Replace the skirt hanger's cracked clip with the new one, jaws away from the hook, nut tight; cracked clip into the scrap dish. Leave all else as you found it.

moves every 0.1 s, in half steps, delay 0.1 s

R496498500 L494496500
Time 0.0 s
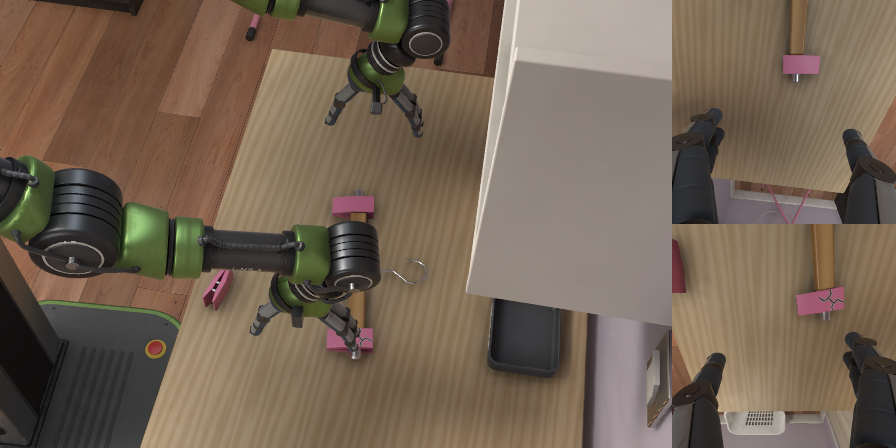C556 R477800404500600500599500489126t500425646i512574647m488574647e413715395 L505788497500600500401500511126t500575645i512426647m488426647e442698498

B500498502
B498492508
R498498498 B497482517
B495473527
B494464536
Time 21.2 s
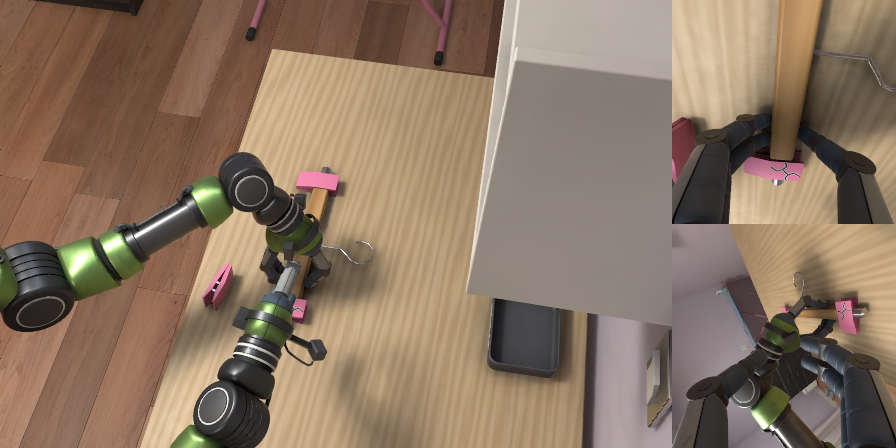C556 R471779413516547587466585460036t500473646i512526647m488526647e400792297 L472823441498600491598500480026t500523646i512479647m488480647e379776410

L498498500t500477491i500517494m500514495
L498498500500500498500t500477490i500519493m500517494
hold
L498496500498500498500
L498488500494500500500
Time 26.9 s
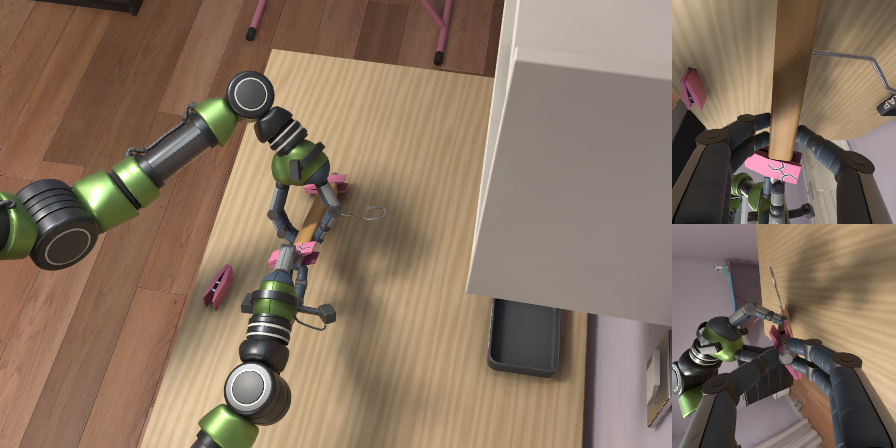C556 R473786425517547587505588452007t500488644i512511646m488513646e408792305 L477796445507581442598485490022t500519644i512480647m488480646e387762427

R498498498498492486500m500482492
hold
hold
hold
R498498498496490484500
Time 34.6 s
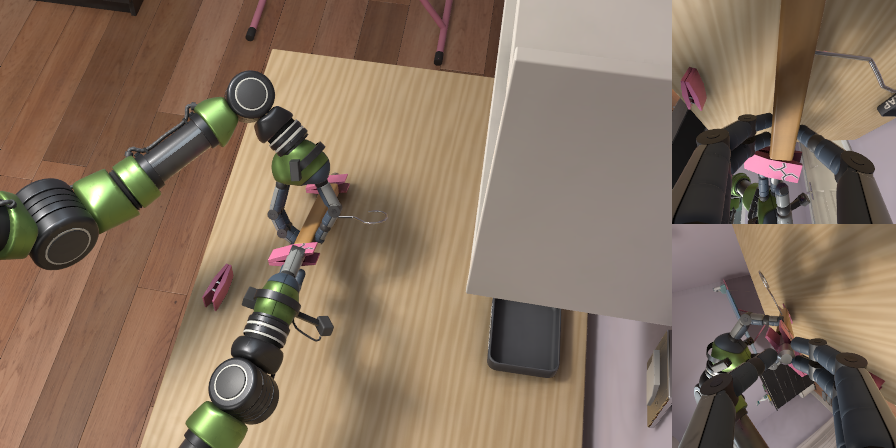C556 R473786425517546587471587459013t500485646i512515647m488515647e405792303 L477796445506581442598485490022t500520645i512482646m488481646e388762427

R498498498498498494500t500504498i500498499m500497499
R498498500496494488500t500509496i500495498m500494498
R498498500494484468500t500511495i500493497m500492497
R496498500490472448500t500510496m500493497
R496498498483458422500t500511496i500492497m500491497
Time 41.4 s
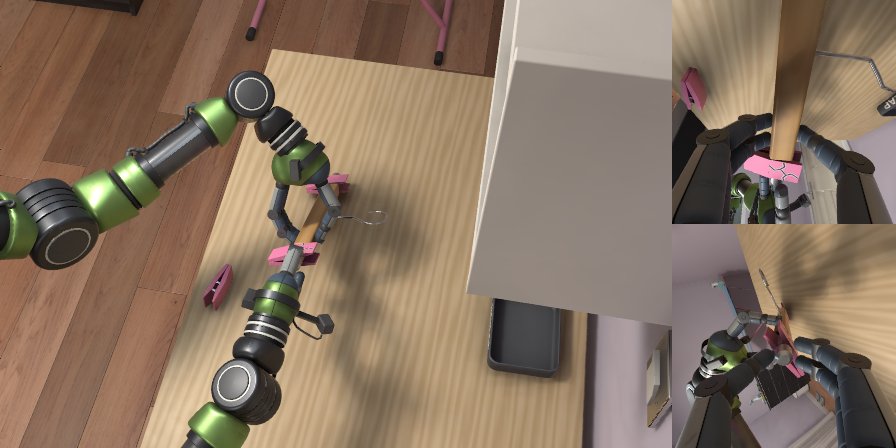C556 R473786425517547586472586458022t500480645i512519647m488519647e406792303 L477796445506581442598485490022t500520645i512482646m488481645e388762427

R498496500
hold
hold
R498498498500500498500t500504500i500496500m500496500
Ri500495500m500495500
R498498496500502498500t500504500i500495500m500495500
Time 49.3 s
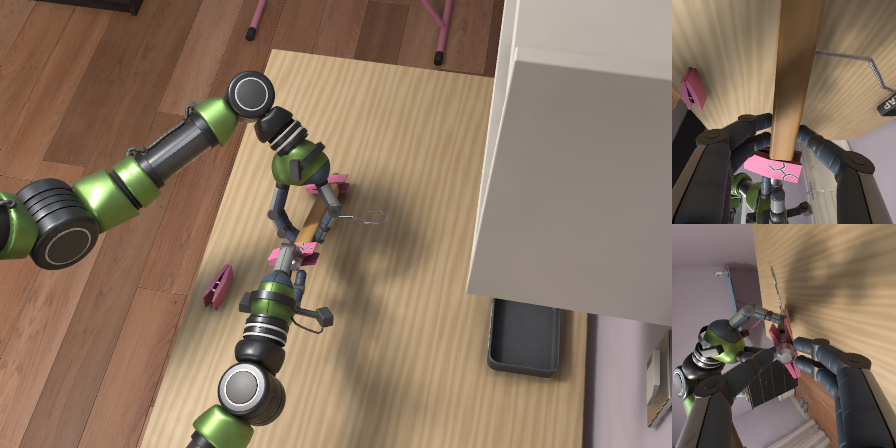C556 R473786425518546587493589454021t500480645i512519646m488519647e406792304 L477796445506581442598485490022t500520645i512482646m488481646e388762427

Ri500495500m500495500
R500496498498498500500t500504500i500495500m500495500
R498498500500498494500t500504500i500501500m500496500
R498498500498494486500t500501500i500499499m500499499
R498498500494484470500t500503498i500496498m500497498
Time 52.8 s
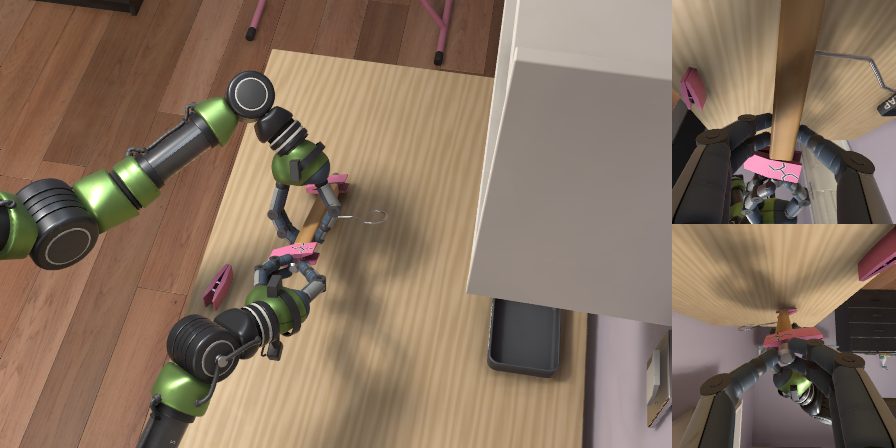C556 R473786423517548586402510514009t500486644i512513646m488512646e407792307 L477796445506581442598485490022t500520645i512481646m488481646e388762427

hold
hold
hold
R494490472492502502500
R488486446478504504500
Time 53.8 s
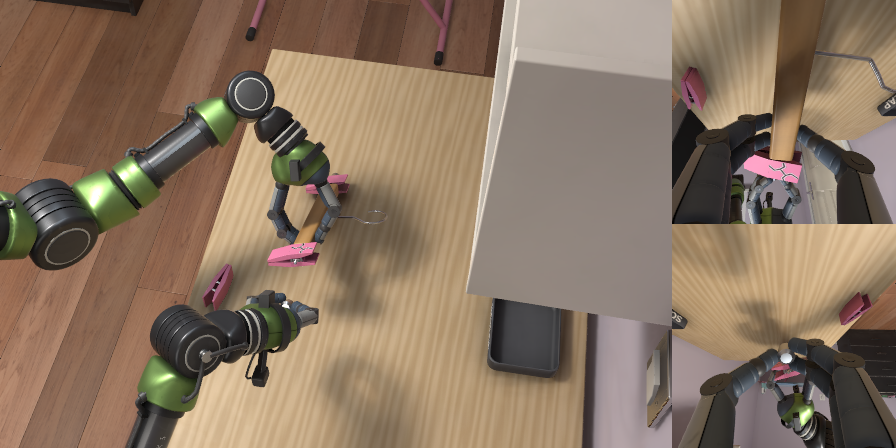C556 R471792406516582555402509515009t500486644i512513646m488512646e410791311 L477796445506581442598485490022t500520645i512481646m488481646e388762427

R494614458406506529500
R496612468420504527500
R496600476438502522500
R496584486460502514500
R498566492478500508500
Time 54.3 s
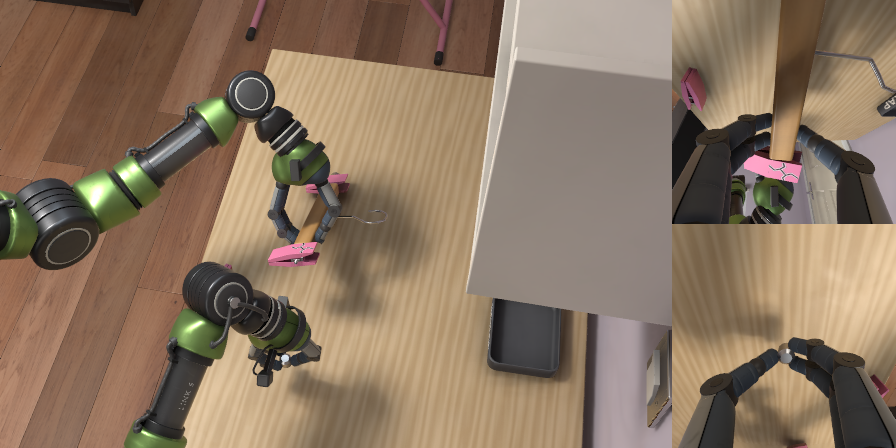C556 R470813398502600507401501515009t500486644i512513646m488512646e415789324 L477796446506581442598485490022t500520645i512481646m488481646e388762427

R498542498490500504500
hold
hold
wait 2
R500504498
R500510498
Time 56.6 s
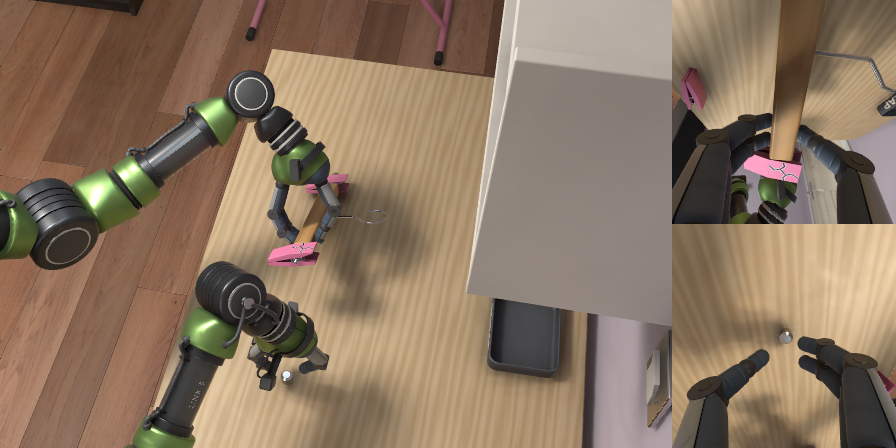C556 R471811398497599514404493526033t500474645i512524646m488524646e417789324 L477796446506581442598485490022t500520645i512482646m488481646e388762427

R516420512566562526500t500499501
R512428522566564528500
R506434534562566532500
R502440542562566534500
R496444556560566538500
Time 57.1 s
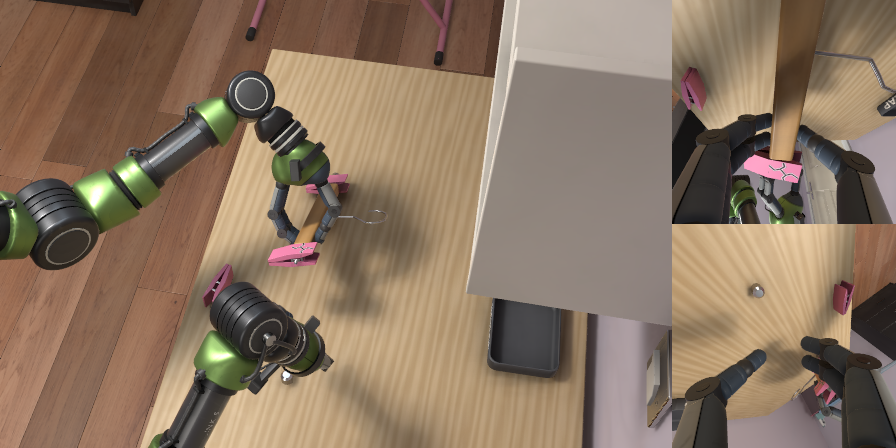C556 R474795401497580560427458553037t500472646i512527646m488526646e419789320 L477796445506581442598485490022t500520645i512481646m488481646e388762427

R492452568558566540500
R491464582552562540500
R491480590546556538500
R497500586532540528500
R502516574518524518500
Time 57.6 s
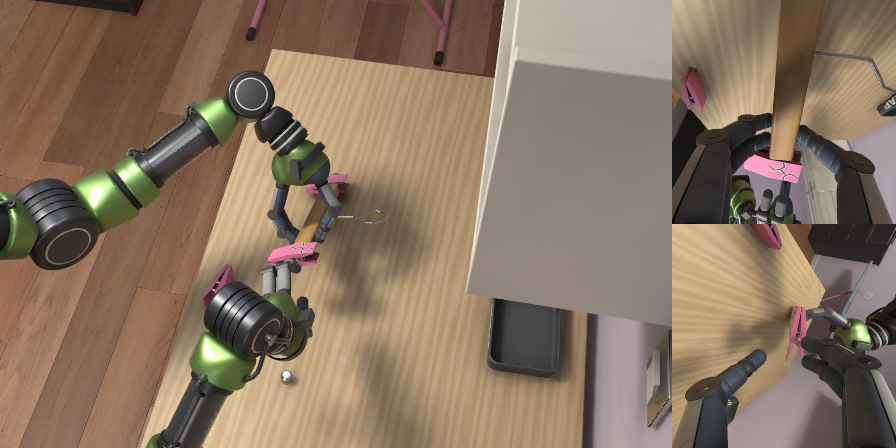C556 R474785419514550585473419552037t500472646i512527646m488527646e418789321 L477796445506581442598485490022t500520645i512481646m488481646e388762427

R506522556
R506520542
R504512526
hold
hold
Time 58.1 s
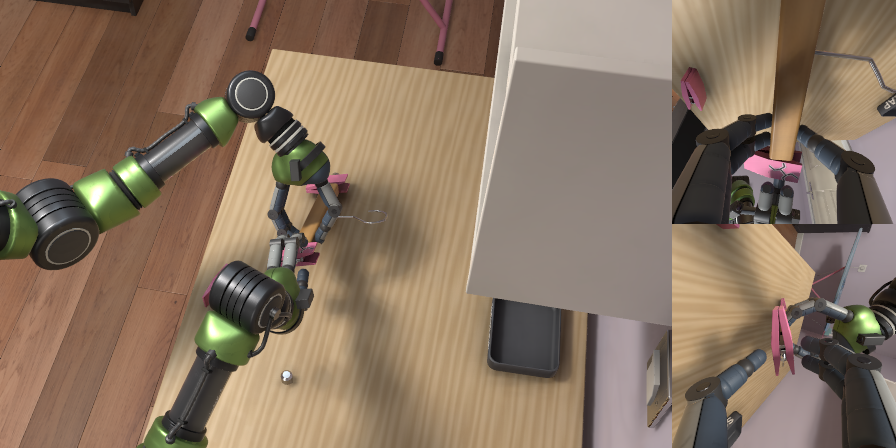C556 R475789429518547587481415550037t500472646i512527646m488527646e420788326 L477796445506581442598485490022t500520645i512481646m488481646e388762427

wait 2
Rt500509500i500492500m500492500
Rt500512500i500489500m500489500
R500498498t500511500i500489500m500489500
Rt500505498i500497499m500497499
R500498498t500509496i500495498m500495498
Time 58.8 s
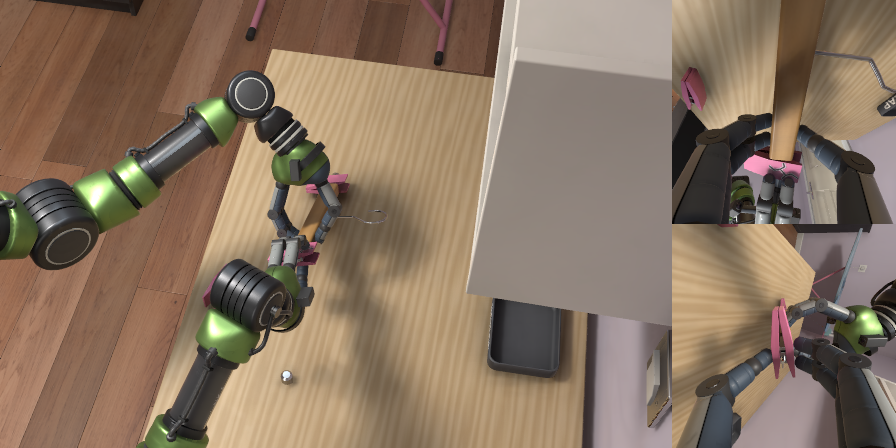C556 R475789430518547587481415550019t500481646i512518647m488518647e420788326 L477795445506581442598485490022t500520645i512481646m488481646e388762427

Rt500514493i500490496m500490496
R500498498t500515494i500489496m500489496
Rt500515494i500488496m500488496
hold
R498496496
R496490484
R492484470
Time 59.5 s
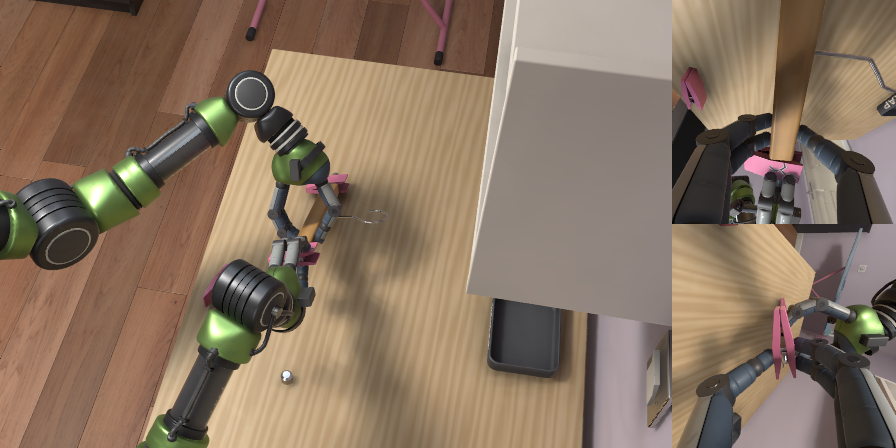C556 R475789429518547587481415549017t500483644i512517646m488517646e420788326 L477795445506581442598485490022t500520645i512482646m488481646e388762427

R490474452
R490468436500498498500
R509468422488486486500
R535478414476472472500
R576496426462456460500
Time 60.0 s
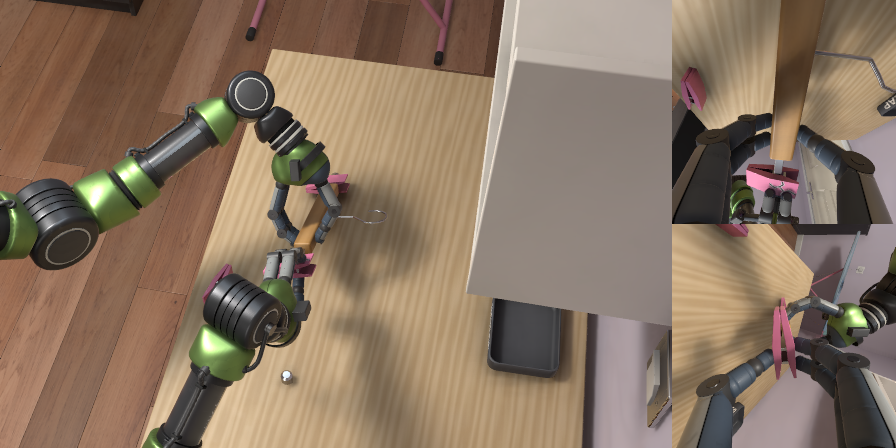C556 R475783418516548586476417551016t500483644i512517646m488517646e419789321 L477796445506581442598485490022t500520645i512481646m488481646e387762427

R606516443454448452500
R630530465450444448500
R638536479450442446500
R642538491450444446500
R642538499452444446500
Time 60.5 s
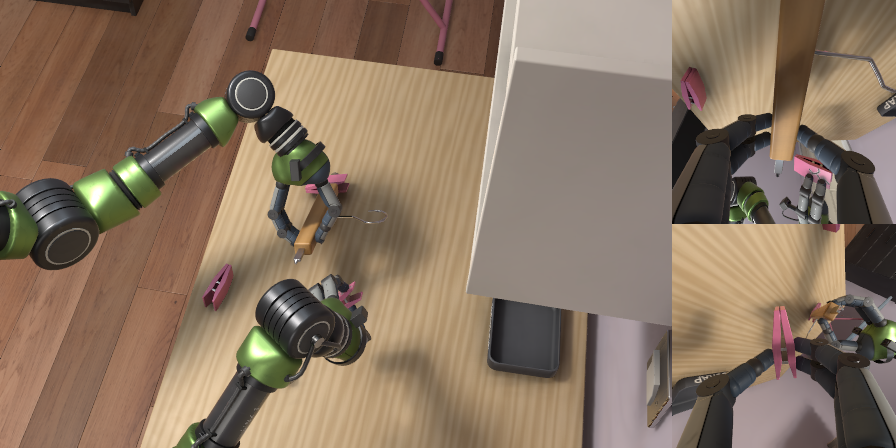C556 R495787409507568573436447556016t500483644i512517646m488517646e428786326 L477796445506581442598485490022t500520645i512481646m488481646e388762427

R642538507452446448500
R642536513454446448500
R642534519454446448500
R642534523456448448500
R638532527458450450500
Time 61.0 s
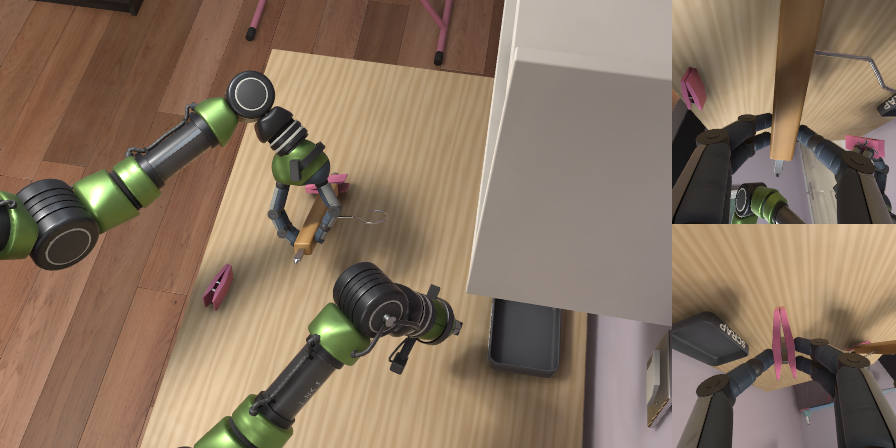C556 R528797410512587547405496530016t500483644i512517646m488517646e445776336 L477796445506581442598485490022t500520645i512481646m488481646e387762427

R632530529460452454500
R622526529464456458500
R612524527468462462500
R594518521476470470500
R574514516482476476500
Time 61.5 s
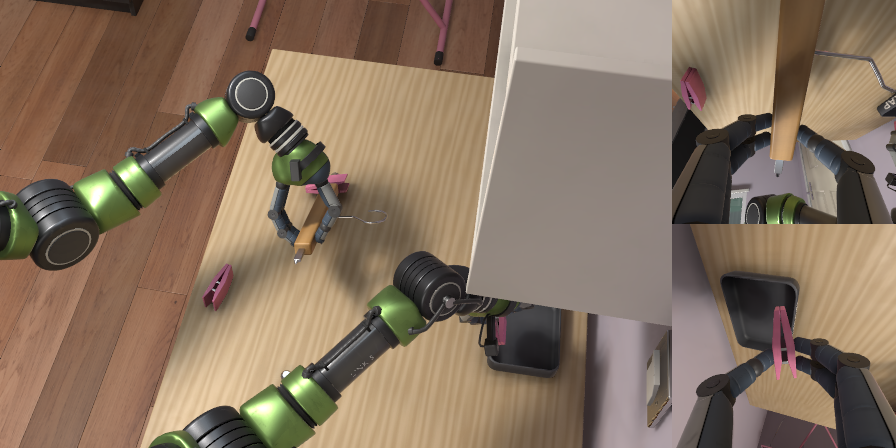C556 R555803415526592528404529496016t500483644i512517646m488517646e457763345 L477796445506581442598485490022t500520645i512481646m488481646e387762427

R554510512488484482500t500513495i500487495m500488495
R538508508492488488500
R522502504
hold
hold
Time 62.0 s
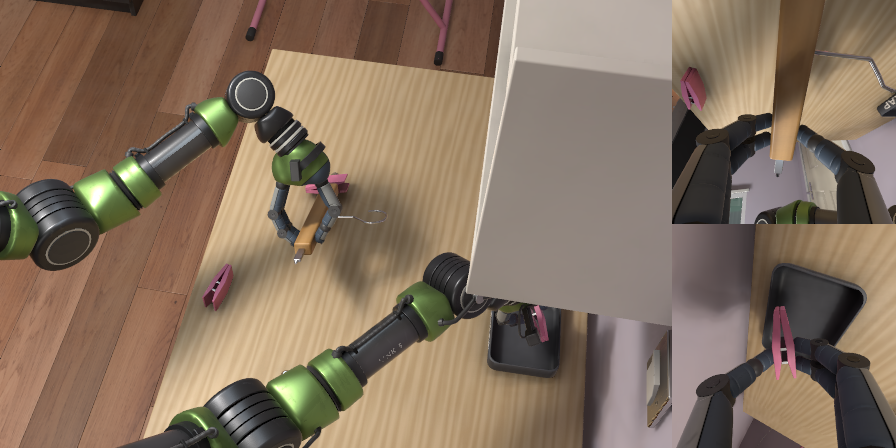C556 R565805417533591524409537483016t500483644i512517646m488517646e462757347 L477796445506581442598485490022t500520645i512481646m488481646e387762427

hold
R498498498
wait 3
R498486498
R500480496
R500502496500502498500
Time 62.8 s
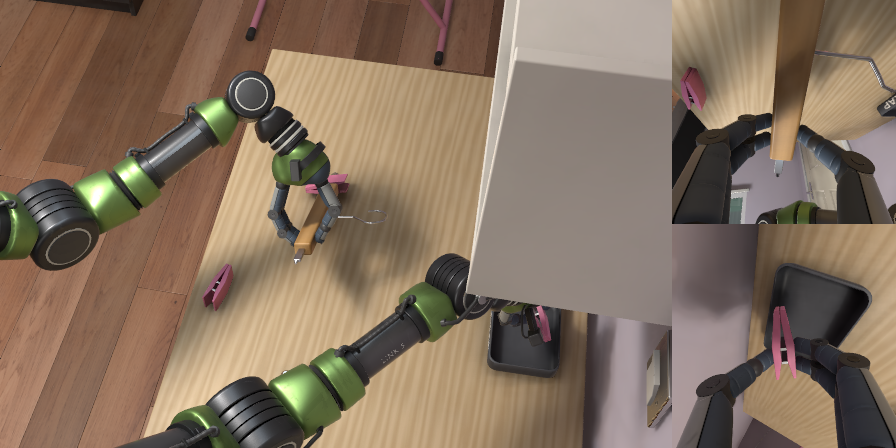C556 R566805417533591524409537483016t500483644i512517646m488517646e463756347 L477796445506581442598485490022t500520645i512481646m488481646e387762427

R500536496
R498558498
R498558498500500500500
R498546498
R496534496
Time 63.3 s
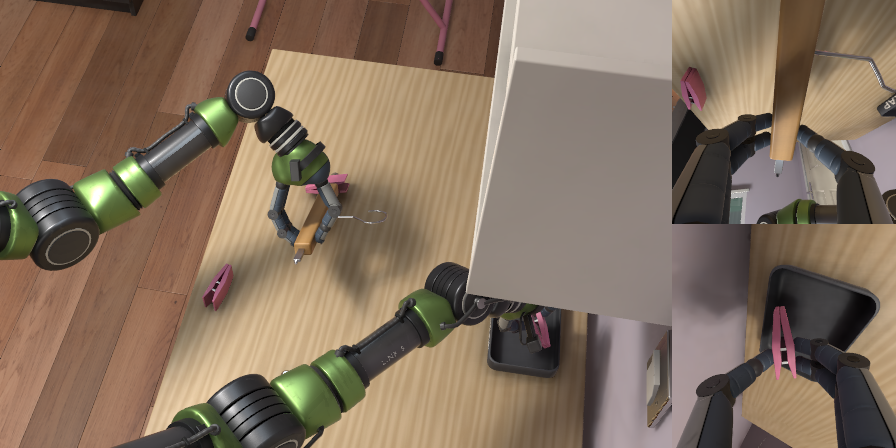C556 R567812417534591524409538484016t500483644i512517646m488517646e464755348 L477796445506581442598485490022t500520645i512481646m488481646e387762427

R496520496
hold
hold
hold
hold
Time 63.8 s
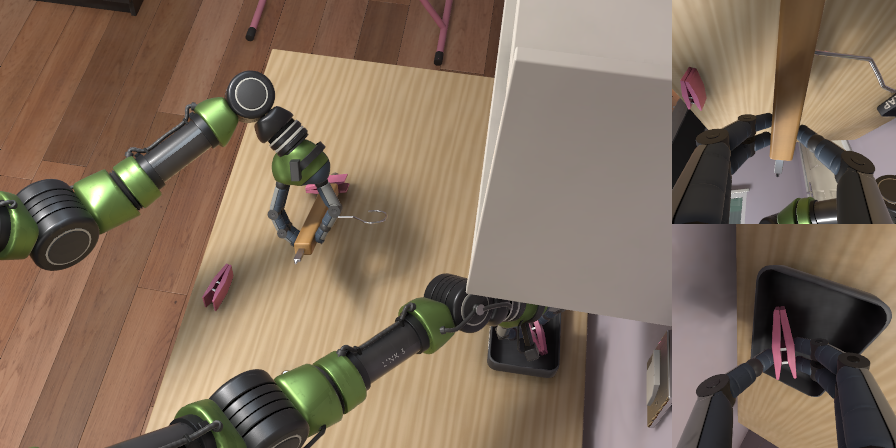C556 R567817417534591524409538484016t500483644i512517646m488517646e464754349 L477796445506581442598485490022t500520645i512481646m488481646e387762427

hold
hold
R494494496
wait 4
Rt500507498i500493498m500494498
Rt500501500i500499500m500499500
Rt500499500i500502500m500501500
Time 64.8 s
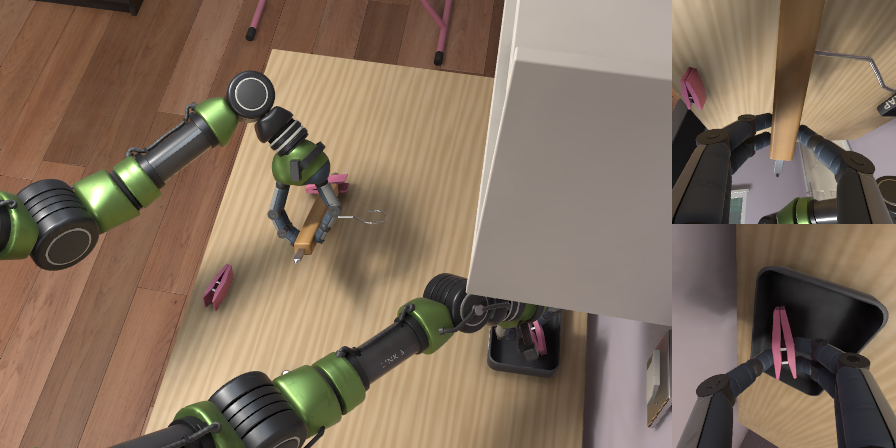C556 R566816417534591524409538484017t500483645i512517646m488517646e464755348 L477796445506581442598485490022t500520645i512481646m488481646e387762427

R496492498t500498500i500503500m500503500
R494478496t500497500i500504500m500504500
R490458492502500500500t500494500i500505500m500505500
R480442484510504506500
R468434478520510512500t500496500m500503500
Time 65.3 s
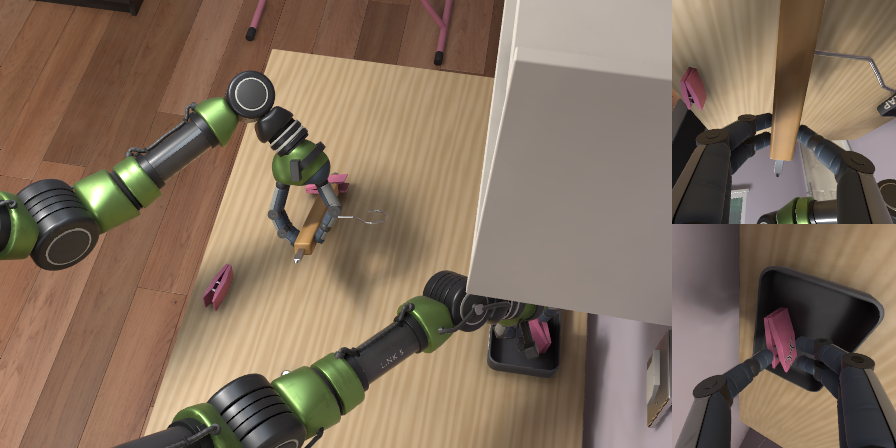C556 R566813416533591524409538484028t500477645i512523646m488522646e462758346 L477796445506581442598485490022t500520645i512481646m488481646e387762427

R450442470534516522500i500502500
R432456466544522530500
R412470461554528538500
R398476459562534544500
R386482457566538550500
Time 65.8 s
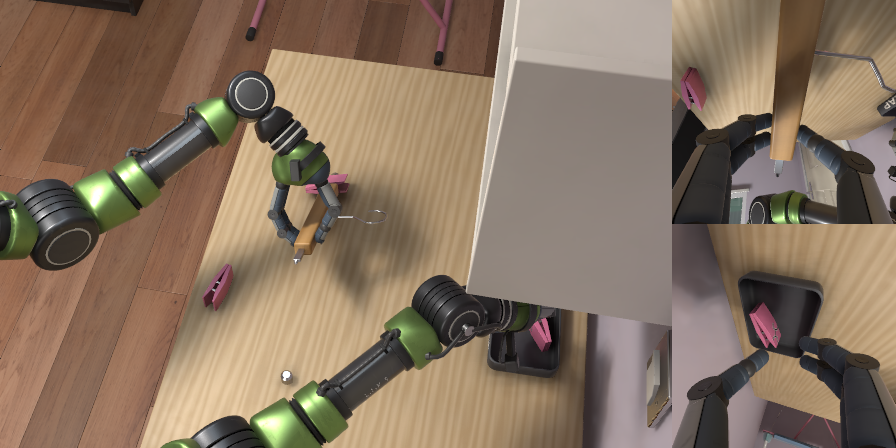C556 R553803411522586545403522506033t500475645i512525646m488524646e452772335 L477796445506581442598485490022t500520645i512481646m488481646e387762427

R380486459568542554500
R378492463568544558500
R378494467566546560500
R378498471564548562500
R380500475562550564500
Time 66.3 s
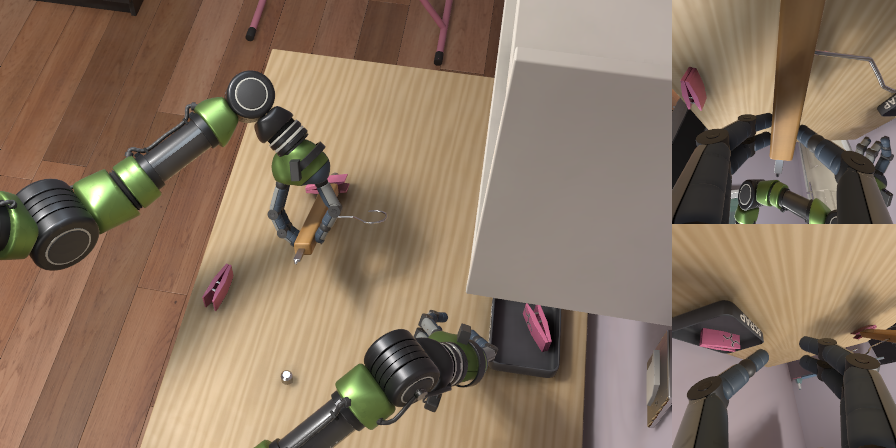C556 R531800404512566574408480533033t500475645i512525646m488524646e438783323 L477796445506581442598485490022t500520645i512481646m488481646e387762427

R380502479558550566500
R382502483554552568500
R384504489550552568500
R388504493546554570500
R390504499542554572500
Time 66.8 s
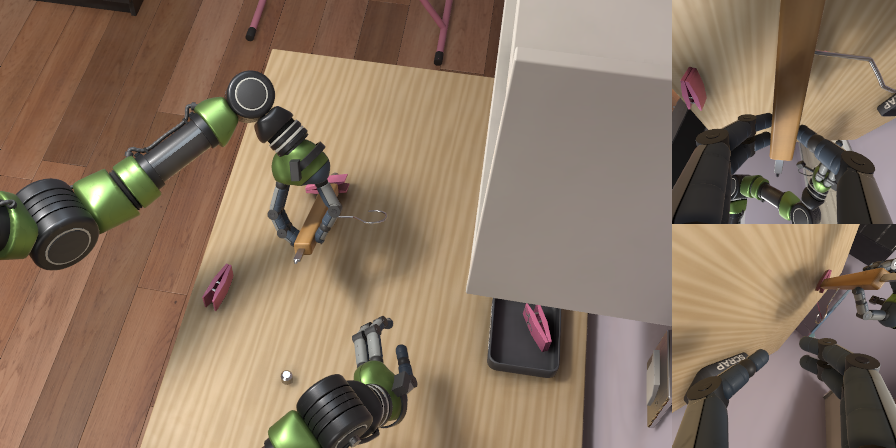C556 R505800400521536591450424541033t500475645i512525646m488524646e414791308 L477796445506581442598485490022t500520645i512481646m488481646e388762427

R394504503538554574500
R396504509534556576500
R400504513528556576500
R402504517523558578500
R406504523517558580500
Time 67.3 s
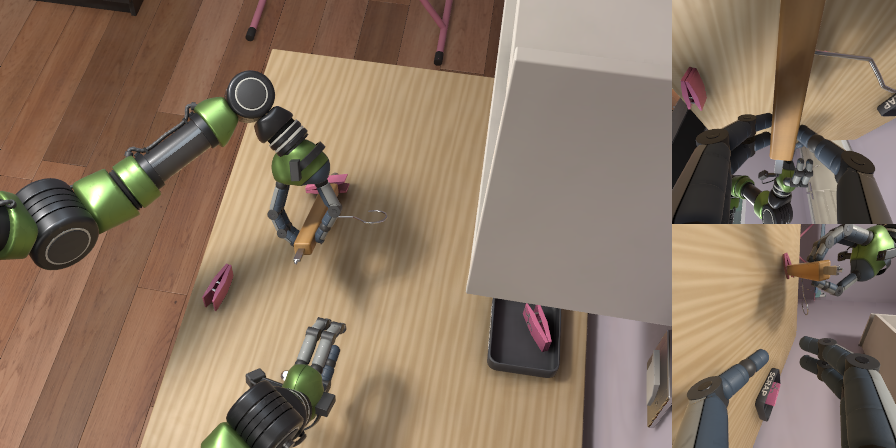C556 R486800401539529588506404529033t500475645i512525646m488524646e403792301 L477795445506581442598485490022t500520645i512481646m488481646e388762427

R410504529511558580500
R416504535507556580500
R420502541499556580500
R424504544493556582500
R428504552485556582500
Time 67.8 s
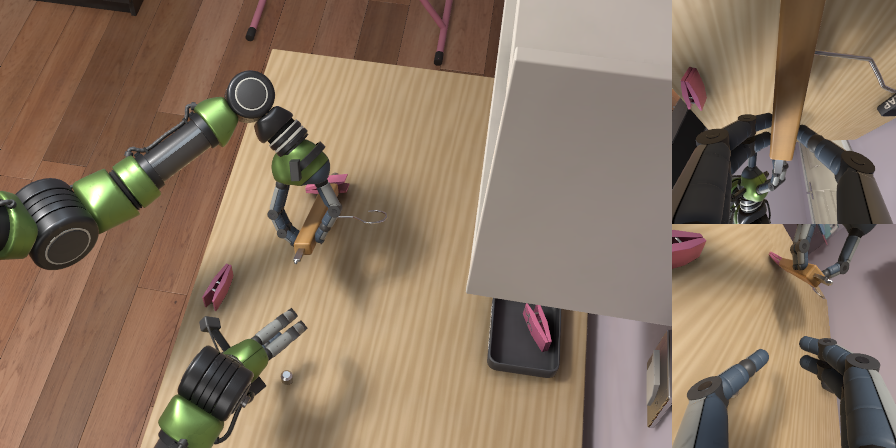C556 R466802407551552569569427505033t500475645i512525646m488524646e406792304 L477796445506581442598485490022t500520645i512481646m488481646e388762427

R430504558479556580500
R434504566471554578500
R436504572464552576500
R441504578456548574500
R445504580452546568500
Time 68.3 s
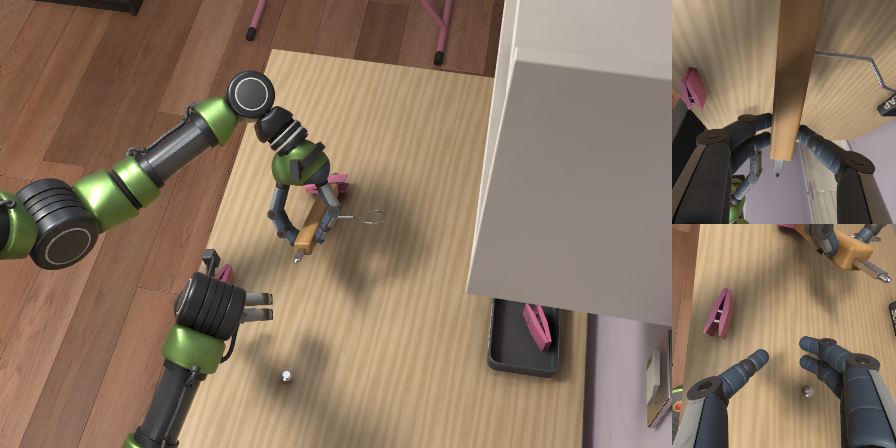C556 R453804418536584542593469483033t500475645i512525646m488524646e415789322 L477796445506581442598485490022t500520645i512481646m488481646e388762427

R448502574454538556500
R452500564460530544500
R454500548468522532500
R458498534476516522500
R470498518486510514500
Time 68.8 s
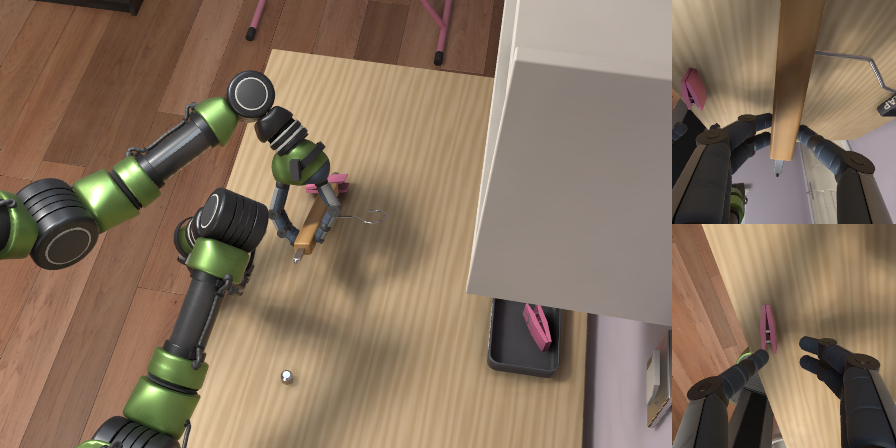C556 R442805432506600506593497463033t500475645i512525646m488524646e423779347 L477796446506581442598485490022t500520645i512482646m488481646e387762427

hold
hold
hold
hold
hold
hold
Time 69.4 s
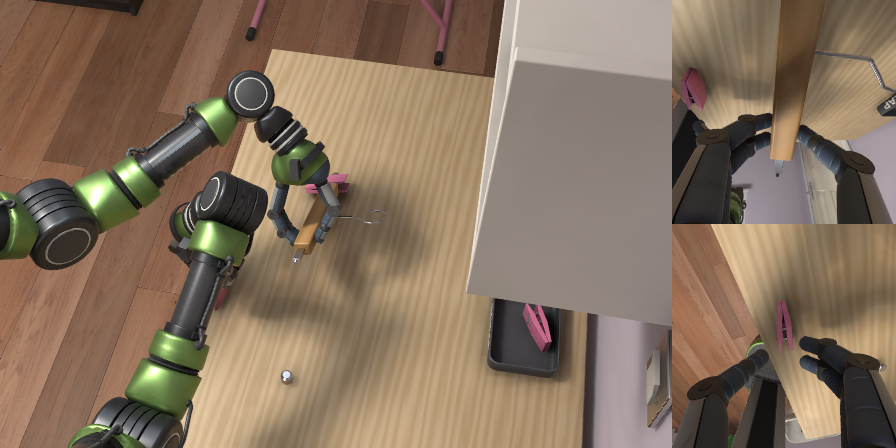C556 R438805435500600500591500459033t500475645i512525646m488524646e424776351 L477796446506581442598485490022t500520645i512482646m488481646e387762427

R502502500
R504502500
hold
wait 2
R498502496
R498508496500498498500
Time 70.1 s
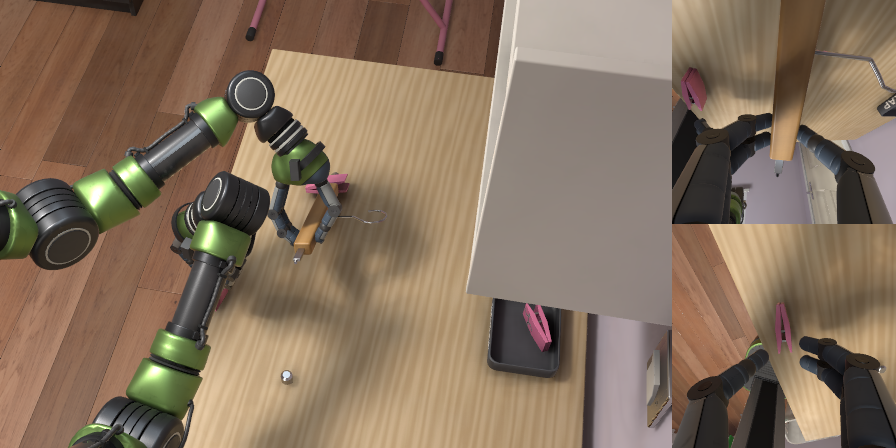C556 R438806435500600500591500459033t500475645i512525646m488524646e424776351 L477796446506581442598485490022t500520645i512482646m488481646e387762427

R498528496
R500548496
R500558496
R500556496
R500546498
